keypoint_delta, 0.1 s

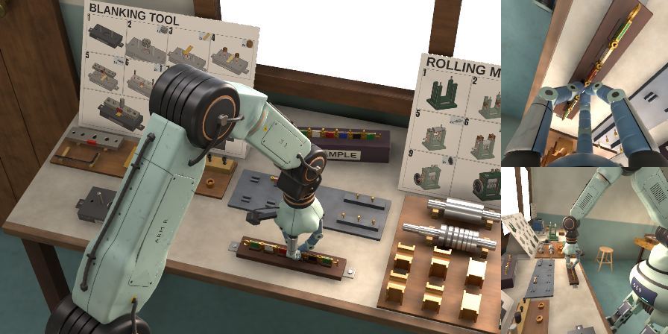R 28 1337 1026, -2 100 -5, 31 5 95, 0, tips 0 -10 146, 5 4 146, -5 4 145. Camera 2171, -4 73 69, 100 5 0

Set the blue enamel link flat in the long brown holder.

R500500500t500500501i499500500m501500500
